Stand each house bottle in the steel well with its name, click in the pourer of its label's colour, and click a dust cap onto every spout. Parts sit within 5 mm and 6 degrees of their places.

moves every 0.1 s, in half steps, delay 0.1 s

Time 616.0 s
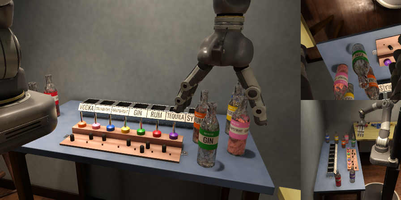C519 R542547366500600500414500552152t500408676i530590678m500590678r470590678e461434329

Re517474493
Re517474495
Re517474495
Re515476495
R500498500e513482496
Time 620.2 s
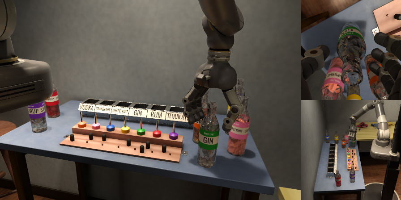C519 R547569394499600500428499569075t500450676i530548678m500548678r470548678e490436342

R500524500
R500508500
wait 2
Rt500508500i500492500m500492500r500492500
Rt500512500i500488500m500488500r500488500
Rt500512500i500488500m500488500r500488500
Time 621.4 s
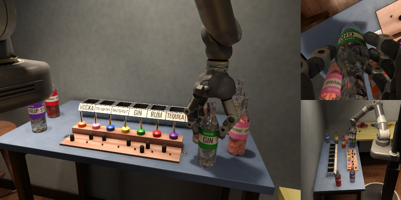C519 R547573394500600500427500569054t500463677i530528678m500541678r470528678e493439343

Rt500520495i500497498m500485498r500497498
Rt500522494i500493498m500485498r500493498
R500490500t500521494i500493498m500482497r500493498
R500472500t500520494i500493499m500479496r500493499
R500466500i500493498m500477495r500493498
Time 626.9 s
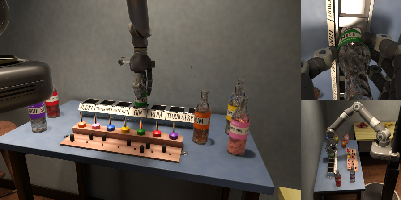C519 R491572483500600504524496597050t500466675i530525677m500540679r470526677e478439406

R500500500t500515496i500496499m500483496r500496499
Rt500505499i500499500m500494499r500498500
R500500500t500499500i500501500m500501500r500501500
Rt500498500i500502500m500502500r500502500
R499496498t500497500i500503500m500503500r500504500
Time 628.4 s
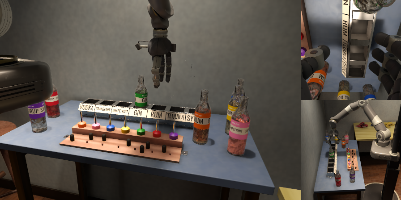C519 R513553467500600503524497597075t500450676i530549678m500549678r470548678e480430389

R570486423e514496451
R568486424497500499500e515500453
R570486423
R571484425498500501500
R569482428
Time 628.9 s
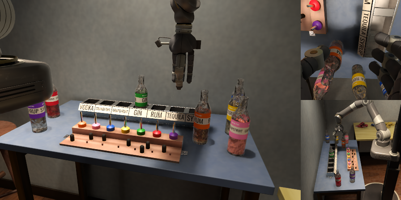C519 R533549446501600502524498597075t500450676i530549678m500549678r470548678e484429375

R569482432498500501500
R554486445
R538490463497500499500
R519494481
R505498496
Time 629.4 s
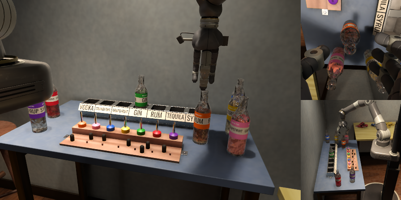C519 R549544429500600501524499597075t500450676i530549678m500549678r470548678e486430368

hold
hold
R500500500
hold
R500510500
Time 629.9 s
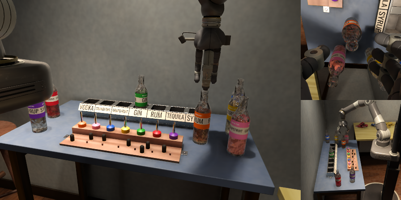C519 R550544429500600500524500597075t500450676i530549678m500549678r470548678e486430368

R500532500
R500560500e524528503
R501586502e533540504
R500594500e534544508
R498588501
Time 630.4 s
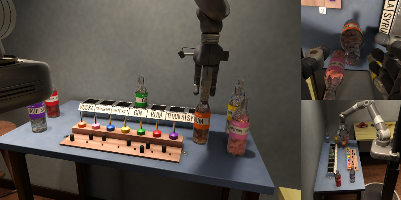C519 R550559429500600500524500597075t500450676i530549678m500549678r470548678e491436369

R498570501
R500548500
R502526499
hold
hold
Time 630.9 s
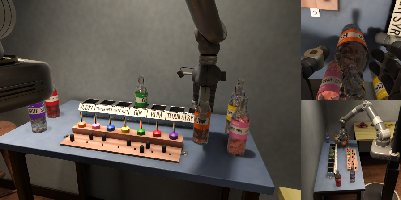C519 R550574429500600500524500597075t500450676i530549678m500549678r470548678e497445372

hold
hold
Rt500508500i500492500m500492500r500492500
Rt500512500i500488500m500488500r500488500
Rt500512500i500488500m500488500r500488500
Rt500512500i500488500m500488500r500488500
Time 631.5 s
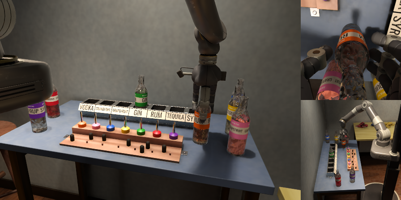C519 R550574429500600500524500597060t500457676i530541678m500541678r470540678e497444371

Rt500512500i500488500m500500499r500488500
Rt500499500i500488500m500501500r500488500
Rt500504499i500500499m500496499r500500499
Rt500510497i500499499m500488498r500500499
Rt500519494i500497498m500485497r500497498
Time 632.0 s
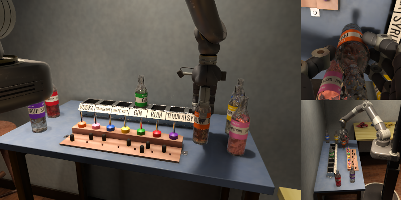C519 R550574429500600500524500597054t500463676i530528678m500540678r470528678e497444371

Rt500521494i500493498m500485497r500494498
R498490501t500521494i500493498m500482497r500493498
R498472501i500493498m500479496
R500466500r500494499
R500476500
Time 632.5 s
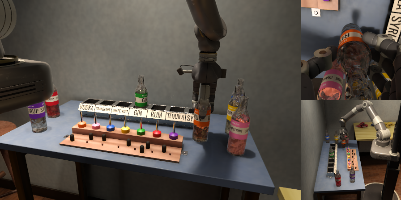C519 R550570429500600500524500597051t500467675i530527677m500541679r470526676e496443371

R500490500
hold
hold
R490482509
R478468522
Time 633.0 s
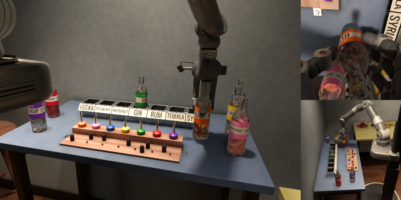C519 R550569429500600500524500597051t500467675i530527677m500541679r470526677e495442371

R458456541
R442448554
R435446565502500499500e468466519
R435450565
R436458569
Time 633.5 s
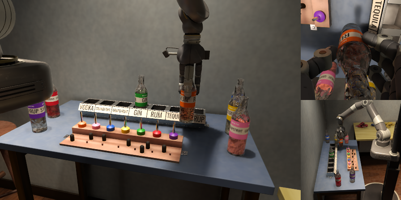C519 R536556443501600501524499597051t500467675i530527677m500541679r470526677e488433375

R438466574503500501500
R437480581
R443494583
R448506586
R451510585502500499500
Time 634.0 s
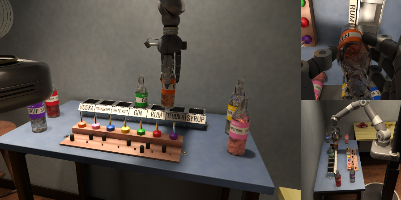C519 R519551464500600502524498597051t500467675i530527677m500541679r470526677e481430386

R460510567e499520538
R474506544e502516525
R488502521
hold
R499496498502500499500
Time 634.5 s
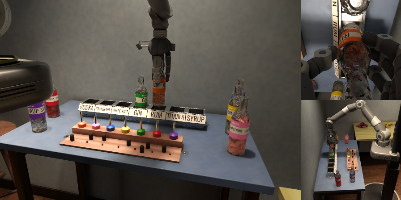C519 R512554478501600502524498597051t500467675i530527677m500541679r470526677e481435396

hold
hold
R502512499
R501532497
R501550497499500498500
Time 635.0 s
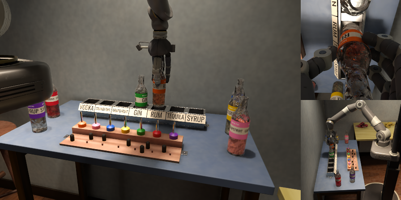C519 R512556478501600503524497597051t500467675i530527677m500541679r470526677e481435396

R500558500
R500554500
R500546500
R499530498
R497514499
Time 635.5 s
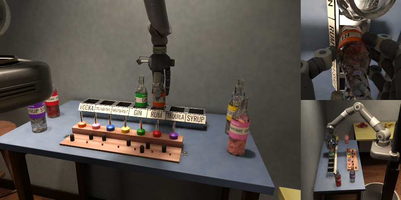C519 R512571477502600502524498597051t500467675i530527677m500541679r470526677e484442401

R498502501
hold
hold
hold
R500500500t500509498i500497499m500489498r500497499
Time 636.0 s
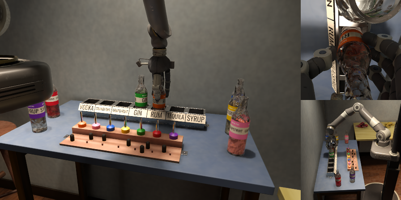C519 R512572478502600502524497597051t500467675i530527677m500541679r470526677e485443401

R500502500t500500499i500499500m500499500r500499500
Rt500499500i500502500m500502500r500502500
R499498498t500498500i500503500m500503500r500503500
R503484497t500497500i500504500m500504500r500505500
R511468496t500492500i500512500m500507499r500514500
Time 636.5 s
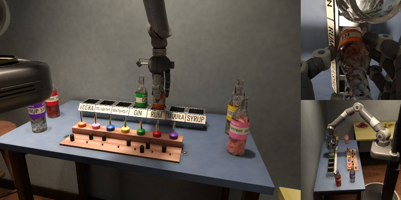C519 R512572477502600502524497597056t500464675i530529677m500544679r470528677e485443401

R536458489t500486501i500521501m500512500r500520501
R562454478i500523500m500508500
R580454466i500514501m500502500e520500464
R585456458i500503500m500496499
R584462446498500501500i500497500
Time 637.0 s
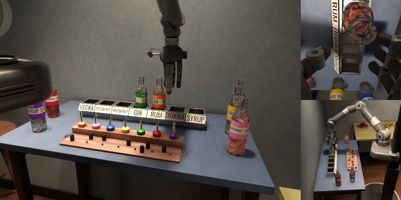C519 R527560472502600503524497597078t500451676i530553678m500553679r470548678e486441395

R576466436i500496500m500497500
R571474427t500499500
R569478419498500501500
R563484415
R560488412e515498447
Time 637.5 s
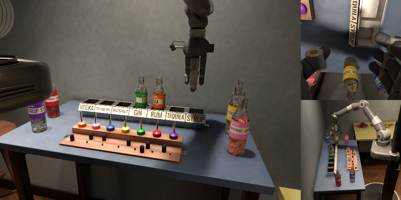C519 R547552452501600501524498597076t500450676i530549678m500549678r470548678e490440384

R557490408
R559488410
R561486414498500501500
R561484415
R564482417
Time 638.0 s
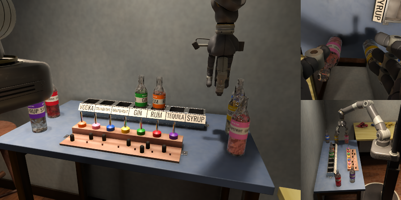C519 R564549428501600501524499597076t500450676i530549678m500549678r470548678e493439370

R561480420498502501500
R547484437
R532490456
R516494478e507508487
hold
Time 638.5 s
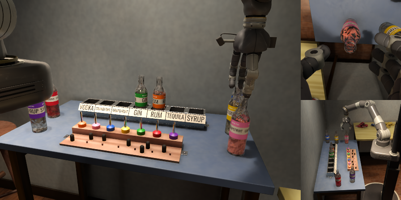C519 R577545410500600500524500597076t500450676i530549678m500549678r470548678e496442364

hold
R499500503
hold
hold
R500520500
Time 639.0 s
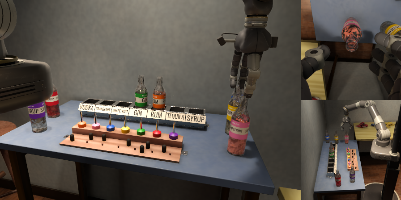C519 R577544410500600500524500597076t500450676i530549678m500549678r470548678e496443363

R500546500
R500576500
R500592500
R500592500
R500580500
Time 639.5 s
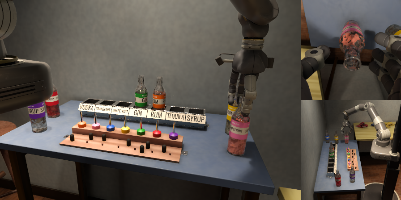C519 R577562410500600500524500597076t500450676i530549678m500549678r470548678e500449363

R500560500
R500538500
R500516500
hold
hold
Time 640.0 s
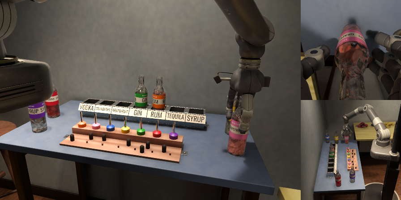C519 R577574410500600500524500597076t500450676i530549678m500549678r470548678e504457365

Rt500504500i500496500m500496500r500496500
Rt500512500i500488500m500488500r500488500
Ri500488500m500488500r500488500
Rt500512500i500488500m500488500r500488500
Rt500513500i500488500m500488500r500488500
Rt500513500i500488500m500501500r500488500
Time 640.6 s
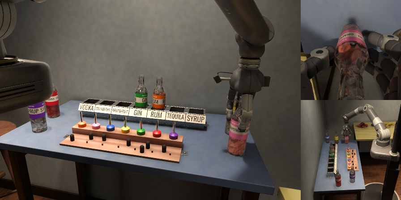C519 R577574410500600500524500597053t500461676i530536678m500538679r470535678e504457364

Rt500502499i500497500m500498499r500498500
Rt500508497i500500499m500493498r500500499
Rt500514495i500498498m500485497r500498498
Rt500521493i500493498m500483497r500493498
R498496501i500494498
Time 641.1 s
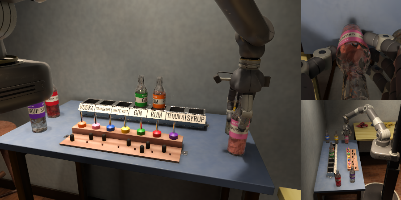C519 R577574410500600500524500597051t500466676i530528677m500540679r470528677e504457364

R498480501t500520494i500493499m500479496r500493499
R500466500t500520494m500478495
R500468500e498490492
R499484498r500494498e500496494
hold
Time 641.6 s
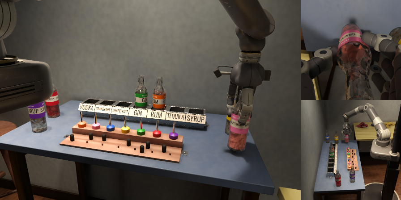C519 R577569410500600500524500597050t500467675i530526677m500541679r470526677e503454364

hold
hold
R498496501
R491490505
R476480512
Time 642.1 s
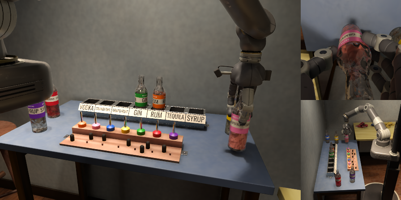C519 R577569410500600500524500597050t500467675i530526677m500541679r470526677e503454363

R455468523
R430460537
R416458546
R410458547
R408460548501500502500e462448506
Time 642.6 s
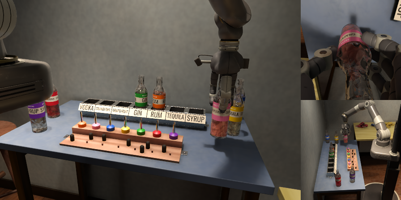C519 R560560419501600500524500597050t500467675i530526677m500541679r470526677e496442365

R406464549
R406470549
R406476553
R406482553503500501500
R405484551
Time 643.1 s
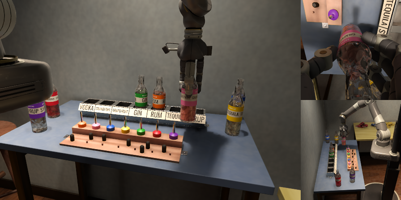C519 R534553433501600500524499597050t500467675i530526677m500541679r470526677e484428369

R405482551e467472521
R403478552e465474522
R405476551e463474522
R405476551e461476523
R408476552e464480524
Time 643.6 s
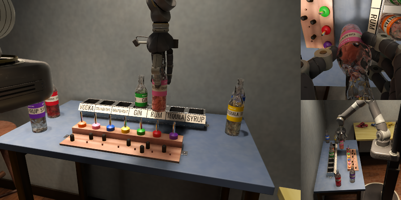C519 R508548447501600501525499597050t500467675i530526677m500541679r470526677e474420375

R408476554502498499500e464482526
R409480556e469486529
R410484560
R416492566
R424502577
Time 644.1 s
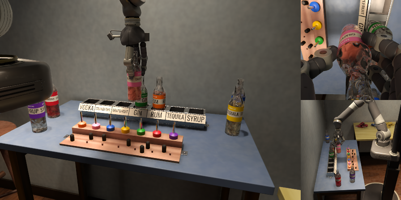C519 R482543463501600502524498597050t500467675i530526677m500541679r470526677e464415383

R440520582
R460536586503500501500
R479542578t500519495i500494498m500477495
R492536559
R498522534
